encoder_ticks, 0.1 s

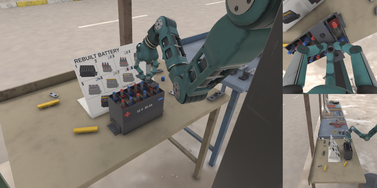R joints -9 26 99 29 -96 140, 527 125 217, 1 -1 -100, -50 -87 0, 15, tips 0 -16 151, 16 9 152, -11 6 151. Torso joints 825. Base. Camera -238 236 664, 81 -9 -57, -11 -99 1
1943,2341,3176,2382,958,3637,15,0,-16,151,16,9,152,-11,6,151,825,0,0,2048

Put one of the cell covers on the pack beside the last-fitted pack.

1934,2324,3180,2361,985,3641,30,1,14,130,-24,-15,113,26,-12,120,825,0,0,2048
